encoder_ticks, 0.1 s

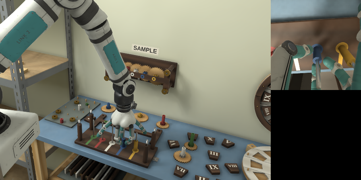R joints 43 41 112 -1 26 120, 413 -331 53, 1 -2 -100, -95 -30 0, 28, tips 0 -22 146, 101 -33 138, 14 18 146, -12 17 146, -101 -33 138. Torso joints 778. Base. Camera -422 -462 688, 90 10 -43, 14 -99 6
2537,2511,3325,2038,2343,3417,28,0,-22,146,101,-33,138,14,18,146,-12,17,146,-101,-33,138,778,0,0,2048

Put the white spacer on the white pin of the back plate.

2538,2500,3328,2039,2351,3416,27,0,-23,146,111,-36,130,12,18,146,-13,18,146,-111,-36,130,778,0,0,2048
